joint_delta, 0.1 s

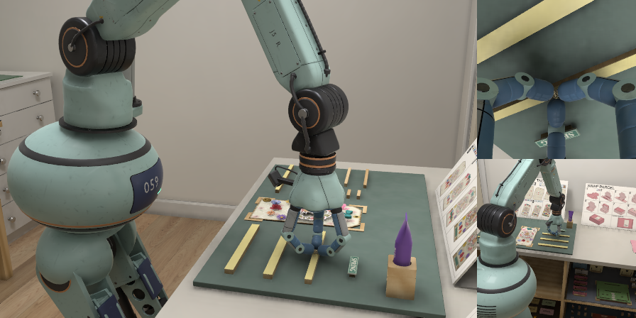R joints 19 46 99 4 29 -56, 476 -172 21, 1 0 -100, 83 55 0, 8, tips 0 -12 133, 9 5 133, -12 7 133. Torso joints 303. Base. Camera 588 -985 446, -28 91 -30, 96 28 -2

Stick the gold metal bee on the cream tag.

R500500500500500500492t500499499i498499498m505497498 B500500500
